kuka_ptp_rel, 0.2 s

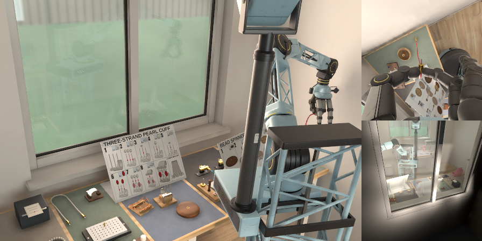R joints 7 47 -57 85 41 71 114, 614 -486 343, 0 1 -100, -100 8 0, 3, tips 0 -15 158, 30 98 175, 0 11 160, -30 98 175. Torso joints 546. Camera -957 645 1054, 89 -21 -40, -21 -98 4

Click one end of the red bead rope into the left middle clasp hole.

PTP_REL {A1 -1.18, A2 -1.89, A3 -0.42, A4 -3.58, A5 -2.40, A6 3.64, A7 0.48}
GRIP(0.0)
SET_index({index_x 0.0, index_y -1.1, index_z 0.5})
SET_ring({ring_x 0.0, ring_y -1.0, ring_z 0.5})
